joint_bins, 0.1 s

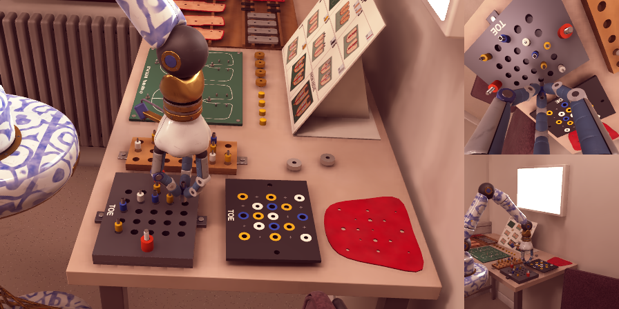R joints 4 22 -14 116 8 43 -47, 448 -110 78, 0 1 -100, 92 40 0, 7, tips 0 -11 146, 11 6 146, -10 6 146. Torso joints 531. Base. Camera 513 -882 702, 1 81 -58, 100 1 4

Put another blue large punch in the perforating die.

129 130 129 129 129 125 127 0 128 128 128 128 128 128 128 128 128 128 128 128 128
